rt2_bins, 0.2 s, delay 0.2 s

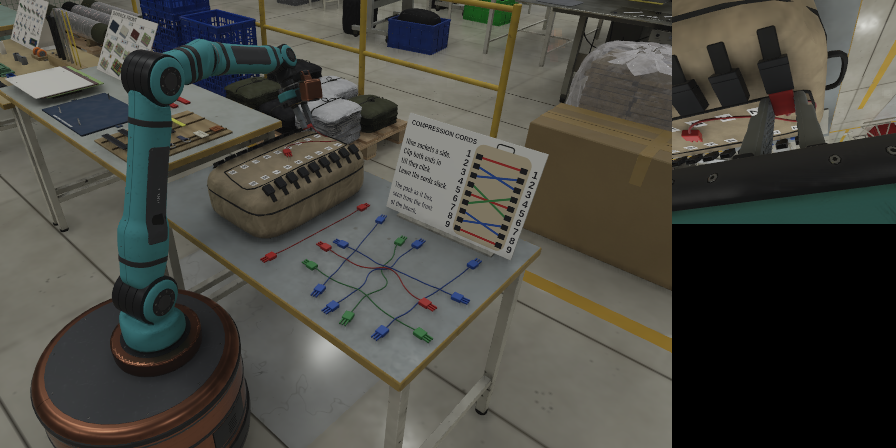R 683 320 180, 20 -49 -85, 92 38 0, 22. Camera 107 -1217 884, 34 76 -56, 91 -40 0

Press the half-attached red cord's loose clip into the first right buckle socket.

0 127 128 131 126 128 128 176
